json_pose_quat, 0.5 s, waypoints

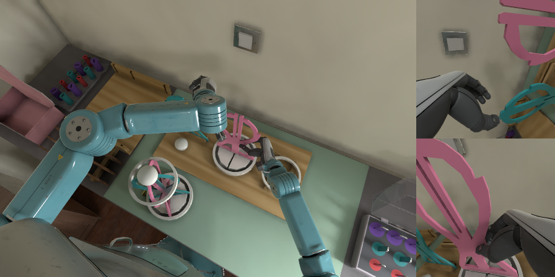R 570 -151 145, 15 85 -51, 98 -21 -6, 0, tips 16 38 124, 21 50 126, 5 52 124. L 595 37 342, 11 72 -68, -99 15 0, 36, tips 15 -21 124, 21 -72 126, 4 -73 125. Base. Camera 225 -183 936, 38 19 -91, 32 -95 -7
{"right": {"position": [0.570, -0.151, 0.145], "rotation": [0.331, -0.684, -0.535, -0.369], "gripper": 0.000, "thumb": [0.016, 0.038, 0.124], "index": [0.021, 0.050, 0.126], "middle": [0.005, 0.052, 0.124]}, "left": {"position": [0.595, 0.037, 0.342], "rotation": [0.303, -0.599, 0.694, 0.260], "gripper": 0.036, "thumb": [0.015, -0.021, 0.124], "index": [0.021, -0.072, 0.126], "middle": [0.004, -0.073, 0.125]}, "base": [0.000, 0.000, 0.000]}

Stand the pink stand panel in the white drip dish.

{"right": {"position": [0.569, -0.151, 0.136], "rotation": [0.330, -0.686, -0.532, -0.370], "thumb": [0.022, 0.073, 0.105], "index": [0.018, 0.025, 0.111], "middle": [0.005, 0.043, 0.119]}, "left": {"thumb": [0.015, -0.022, 0.124]}}
